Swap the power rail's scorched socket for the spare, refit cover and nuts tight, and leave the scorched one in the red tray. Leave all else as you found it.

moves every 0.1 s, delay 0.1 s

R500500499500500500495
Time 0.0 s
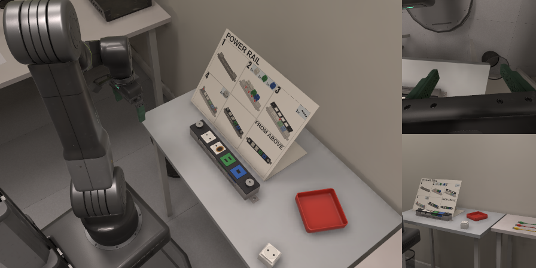C552 R446714442500600500431500573110e437590377

R506501500500506500500
R514503500500515500483
R526506500500527500500
R536508500500539500472
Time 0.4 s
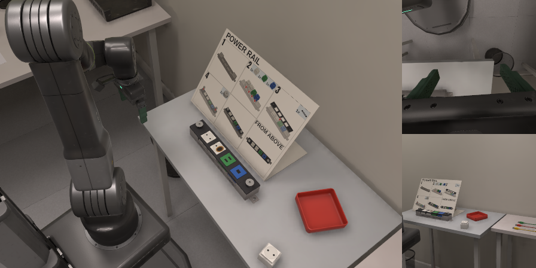C552 R450715442500600500443500582097e438590378

R543510501500547500500
R545511502500549500488
R546511502500550499500
R546510501500550499488
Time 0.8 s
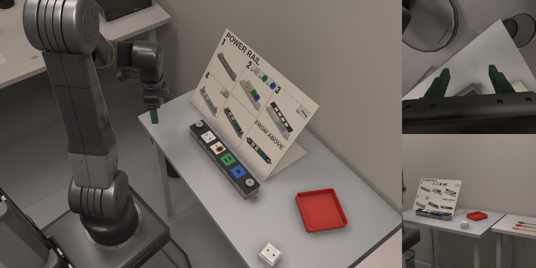C552 R469719443499600500509500600069e443592385

R546510501500550499500
R546511501500551499489
R545510501500549499500
R543510501500547499496
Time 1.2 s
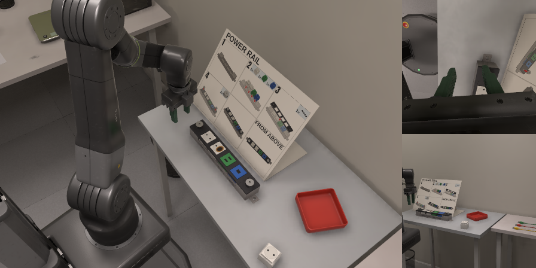C552 R488724443499600500575501566046e451595394

R535508500500538499500
R525505500500527499500
R513502500500515499500
R505500500
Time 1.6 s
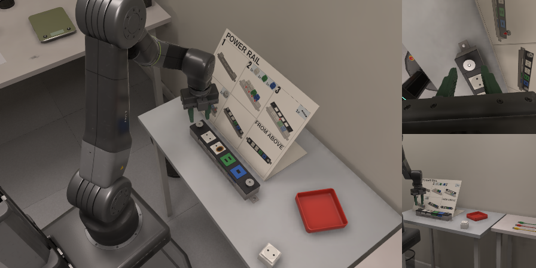C552 R502727444499600500598501522042e460598399

hold
R499500499501500500500
R499500499
R500499499500500500500
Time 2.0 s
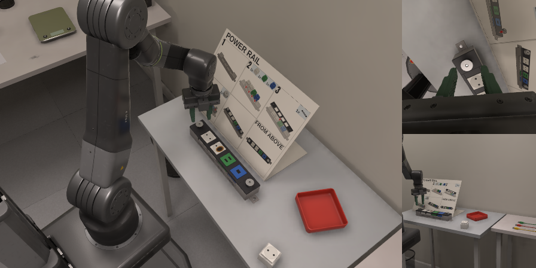C552 R502727444500600500598500520042e461598400

R499503499
R497508499
R497513499
R498516499
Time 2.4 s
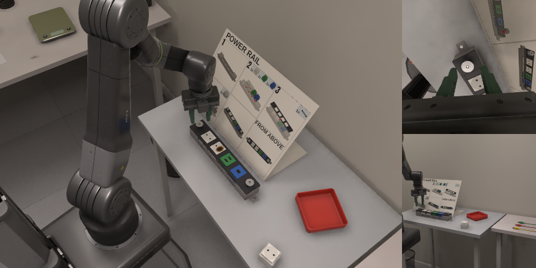C552 R502729444500600500598500520042e461599401

R498516499
R499512499
R499507499
hold
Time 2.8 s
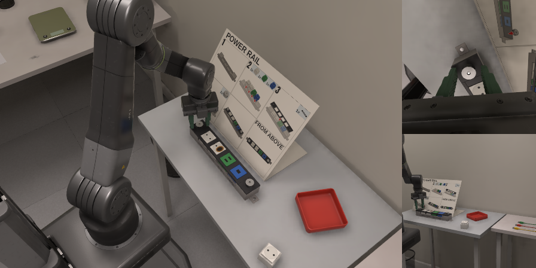C552 R501736444500600500598500520042e463601405

hold
R500499500500500500460
R500499500500500500460
R500500499500500500460
hold
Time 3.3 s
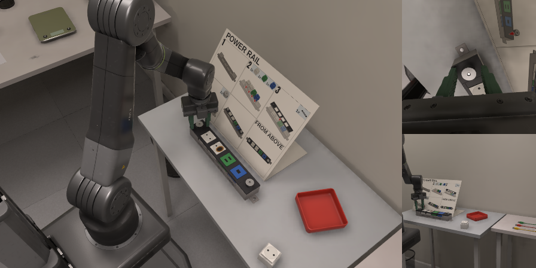C552 R501736444500600500598500520042e463602406

hold
R500499499500500499477
hold
R500499499500495500500
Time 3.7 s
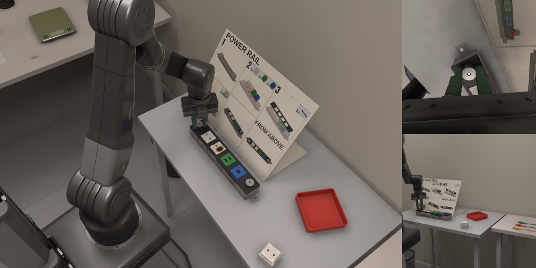C552 R501736444500600500598500520022e463602406

R500498499500488500500
R500498499500473500500
R500498499500456500500
R500498499500447500500
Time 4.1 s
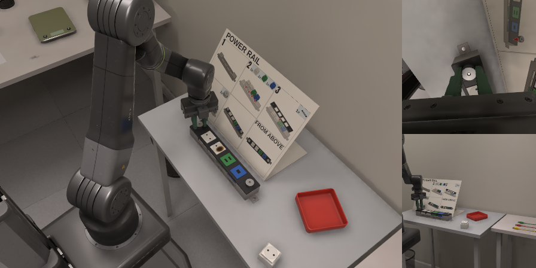C552 R501736444500600500592500539022e463602406

R500498499500445500500
R500498499500444500500
R500498499500444500500
R500498499500444500500
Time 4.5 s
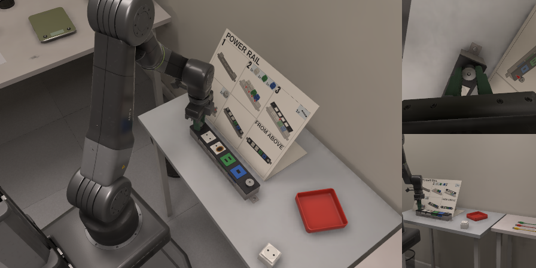C552 R501736444500600500535500594022e463602406

R500498499500444500500
R500498499500444500500
R500498499500445500500
R500498499500445500500
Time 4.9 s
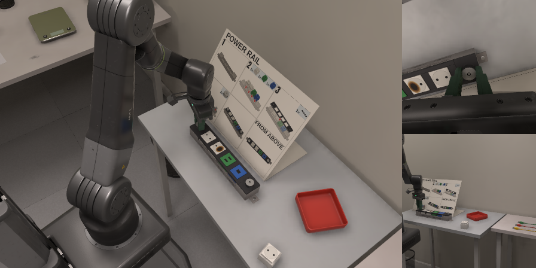C552 R501736444500600500454500589022e463602406

R500499499500444500500
R500499499500444500500
R500499499500444500500
R500499499500444500500
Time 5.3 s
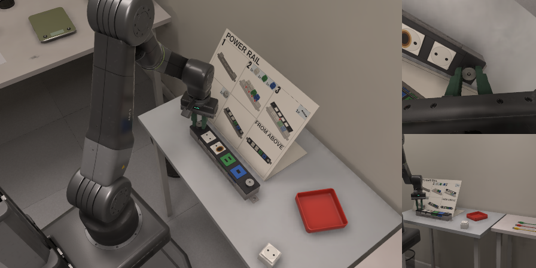C552 R501736444500600500403500526022e463602406

R500499499500444500500
R500499499500444500500
R500499499500444500500
R500499499500444500500
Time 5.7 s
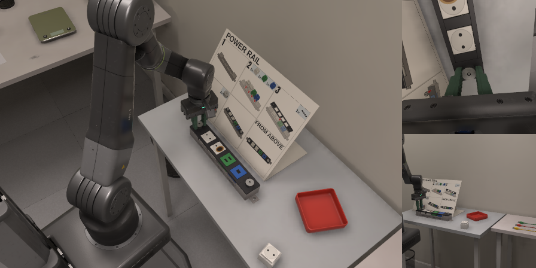C552 R501736444500600500416500445022e463602406

R500499499500444500500
R500499499500445500500
R500499499500445500500
R500499499500444500500
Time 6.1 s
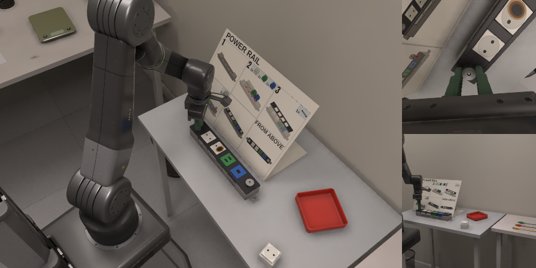C552 R501736444500600500484500401022e463602406

R500499499500444500500
R500499499500449500500
R500499499500457500514
R500499499500470500500
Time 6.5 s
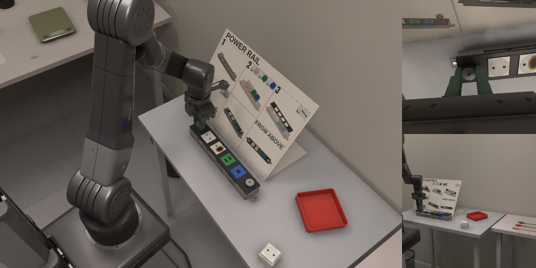C552 R501736444500600500560500420022e463602406

R500499499500485500500
hold
hold
hold
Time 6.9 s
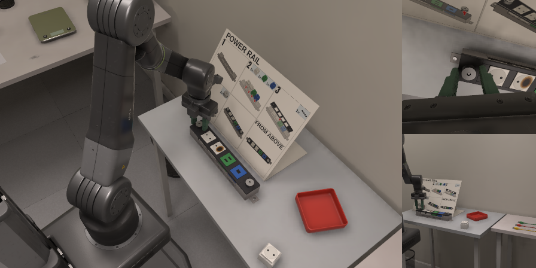C552 R501736444500600500580500440036e463602406

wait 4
R499499499
hold
hold
R500499499500501500500
R500499499501507500500
R500500499501517500500
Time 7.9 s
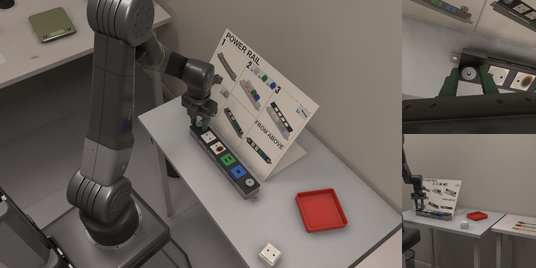C552 R501736443500600500579500439036e463602405

R500500499500532500500
R500499499500546500500
R499499500500552500500
R499500499500553500500
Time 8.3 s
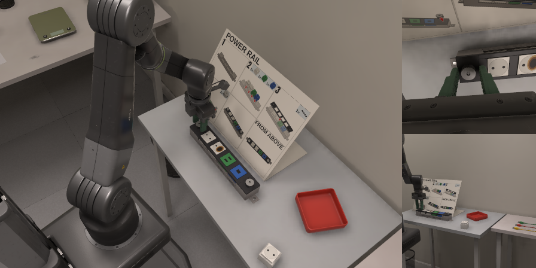C552 R501736443500600500545500411036e463602405

R500500499500553500500
R500499499500553500500
R500499500500552500500
R500499500500552500500
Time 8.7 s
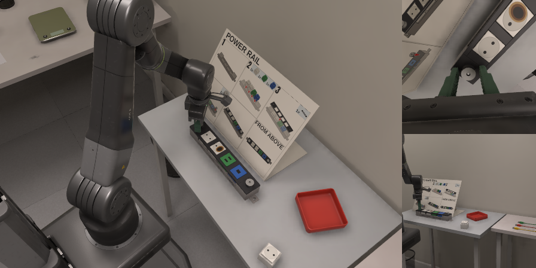C552 R501736443500600500468500405036e463601405

R499500499500553500500
R499500499500553500500
R500499499500553500500
R500499499500553500500
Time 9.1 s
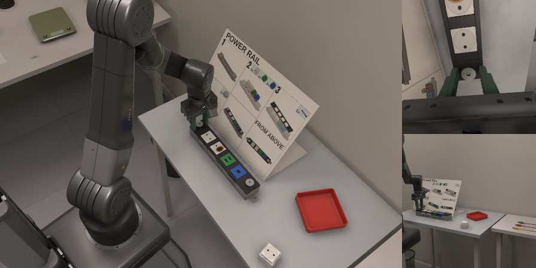C552 R501736443500600500410500456036e463602405

R500499499500553500500
R499500499500553501500
R499500499501553500500
R500499499500553500500
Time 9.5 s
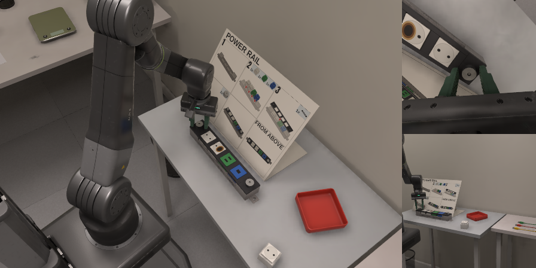C552 R501736443500600500405500533036e463602405

R500499500500553500500
R500500500500553500500
R499500499500552500500
R499499499501552500500
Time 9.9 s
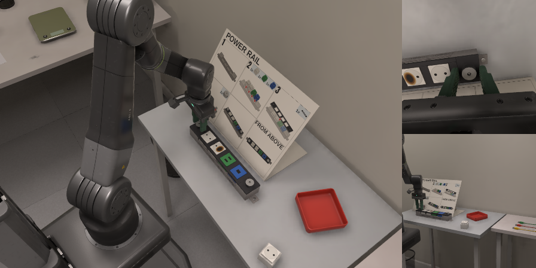C552 R501736444500600500457500590036e463602406

R500499499501553500500
R500499499500553500500
R500500499500553500500
R499500499500553500500
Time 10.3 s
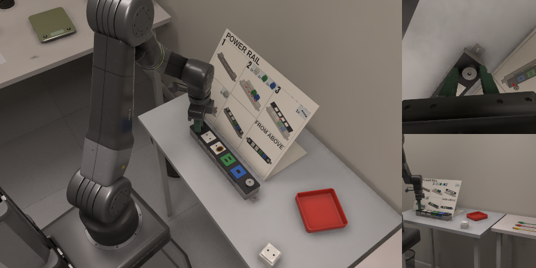C552 R501736443500600500533500594036e463602405

R499499499501553500500
R500499500501551500500
R500499499500542500500
R500500499500530500464
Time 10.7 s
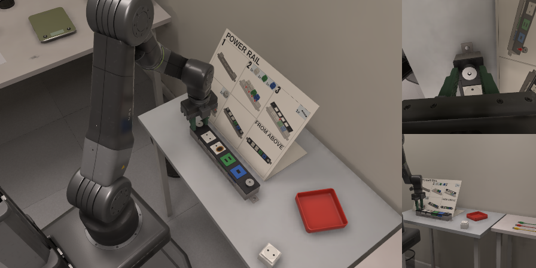C552 R501736443500600500590500543036e463601405

R500500499500517500500
R499499499500507500500
R499499500500502500500
R499499500500499500500
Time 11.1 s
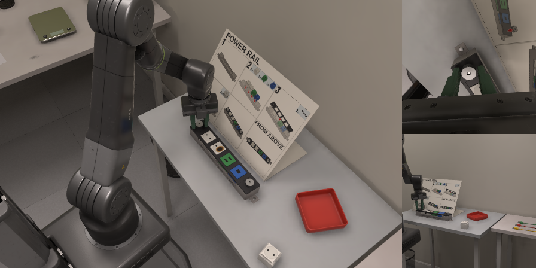C552 R501736443500600500599500515023e463602405

R499499499500492500500
R500499499500483500500
R499498499500468500500
R499498499500454500500
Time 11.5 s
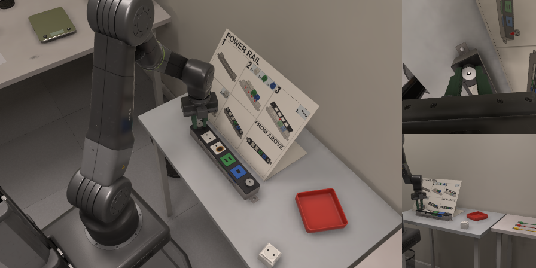C552 R501736443500600500597500526022e463602405

R499498499500448500500
R499499499500447500500
R499499499500447500500
R499499499500447500500
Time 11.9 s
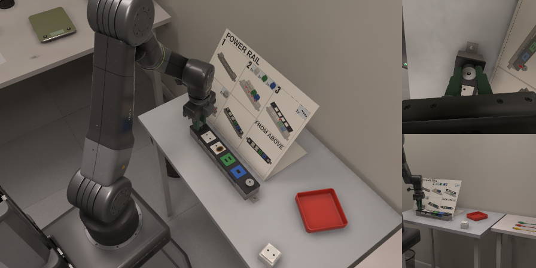C552 R501736443500600500555500584022e463602405

R499499499500447500500
R499499499500447500500
R499499499500447500500
R499499498500447500500
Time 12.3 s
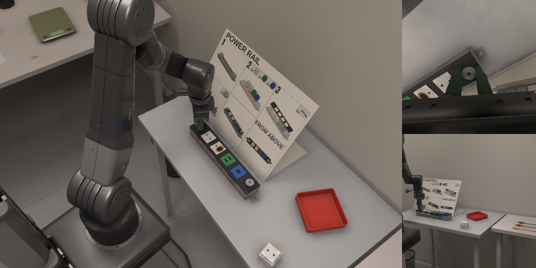C552 R501736444500600500479500598022e463602405

R499499498500447500500
R499499498500447500500
R499499498500447500500
R499499498500446500500
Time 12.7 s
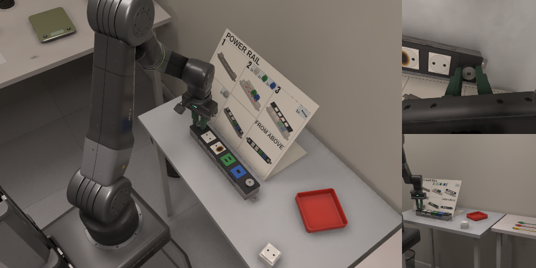C552 R501736444500600500416500554022e463602405

R499499498500446500500
R499499498500447500500
R499499498500447499500
R500499498500447499500
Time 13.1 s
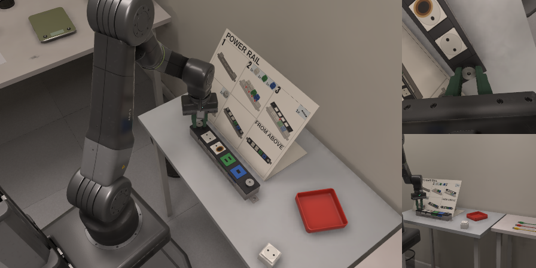C552 R501736444500600500402500478022e463602405

R500499498500447500500
R500499498500447500500
R500499498500447500500
R500499498500447500500
